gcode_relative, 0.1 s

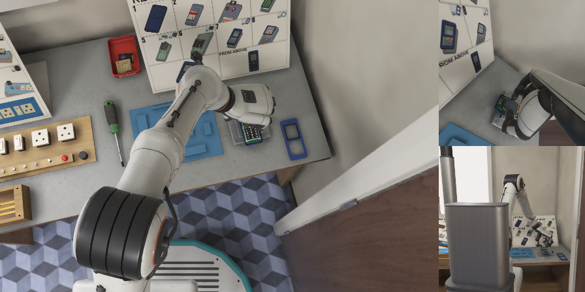R 626 -242 46, -2 3 -100, 21 -98 -3, 16, tips 24 40 155, 25 90 157, 9 64 89, -14 61 79, -31 59 72. Camera 230 -174 1054, 29 1 -96, 0 -100 -1

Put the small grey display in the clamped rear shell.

G91 G1 X0.2 Y-0.1 Z-2.6 A0.0 B0.0 C0.0 S1.0
